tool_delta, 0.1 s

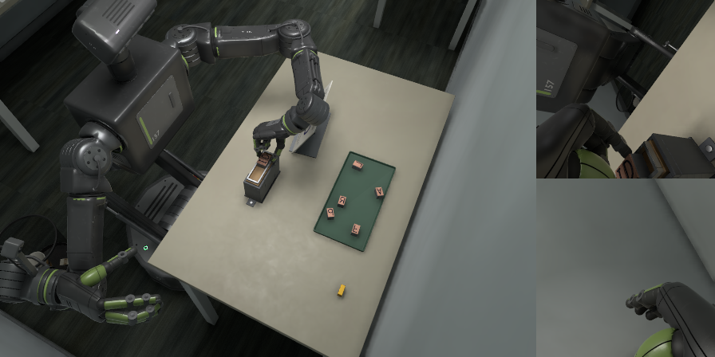R -244 711 236, 84 24 49, 53 -17 -83, 96, tips 15 -12 123, 21 106 124, 4 106 125, -13 107 122, -28 104 102. L -35 966 667, -18 93 -34, 88 0 -47, 16, tips 16 -25 125, 15 -66 126, 7 -45 63, -10 -43 56, -22 -42 51. Base. Camera 1079, -2 85 52, 100 3 0

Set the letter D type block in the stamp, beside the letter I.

R500500500500500500500 L497500492499500500514t500510500i500488499m500500504r500502504l500500503 B500500500
